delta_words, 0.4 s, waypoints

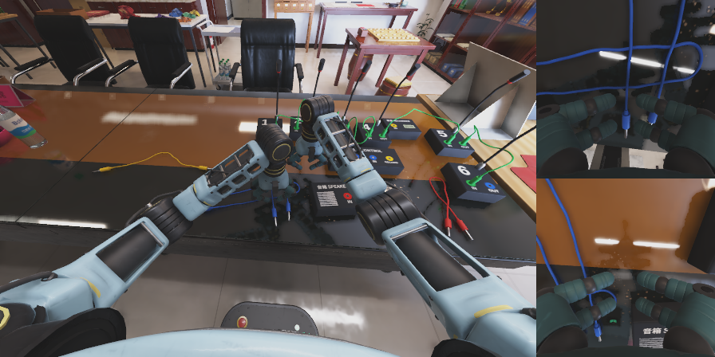R 131 469 445, 0 100 0, 100 0 1, 24, tips 19 -20 109, 19 20 109, -19 20 109, -19 -20 109. L 14 480 320, 0 100 0, 99 0 11, 20, tips 19 18 108, 19 -18 108, -19 -18 108, -19 18 108. Base. Head 4 50. Camera 510, 0 77 64, 100 0 0

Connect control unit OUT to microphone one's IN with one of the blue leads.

R right 0t500500500i500500500m500500500r500500500 L right 2 down 35 close 8t500497499i500504499m500503499r500496499 E501500
